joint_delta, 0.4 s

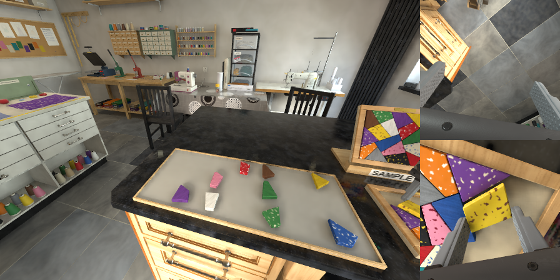R joints 97 120 -95 85 -94 91 -116, 147 -670 44, 0 0 -100, 99 -15 0, 54. L joints 15 141 34 99 -24 115 -145, 218 263 433, 0 0 -100, 0 100 0, 110. Torso joints 450. Base. Head -23 31. Camera 123 -35 412, 79 -34 -51, -39 -92 0

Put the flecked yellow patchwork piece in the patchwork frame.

R500503486504501485502495 B500500500
